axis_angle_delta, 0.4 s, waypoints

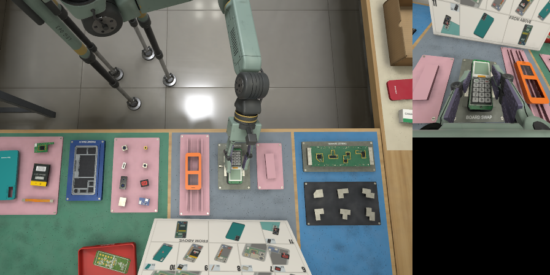R 817 78 50, 60 -54 -59, -57 -81 16, 42. Base. Camera 779 -14 775, -11 9 -99, 58 82 0

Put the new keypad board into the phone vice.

position: 0.0 0.0 -0.5; gripper: 4.0
base: 0.0 0.0 0.0
